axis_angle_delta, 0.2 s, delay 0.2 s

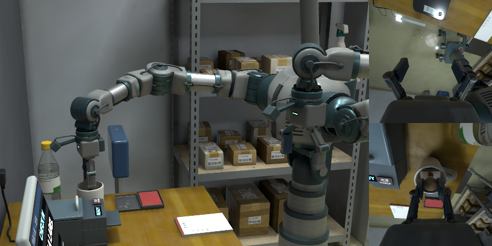R 661 -198 112, 0 -1 -100, -5 -100 1, 30. L 344 360 310, 0 0 -100, 0 -100 0, 96. Base. Camera 1029 1151 694, -43 -86 -28, -89 45 0

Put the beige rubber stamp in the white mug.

right position: 0.0 0.0 -2.6; rotation: 0.20 -0.93 0.30 0.1; gripper: 2.0
left position: 0.0 0.0 0.0
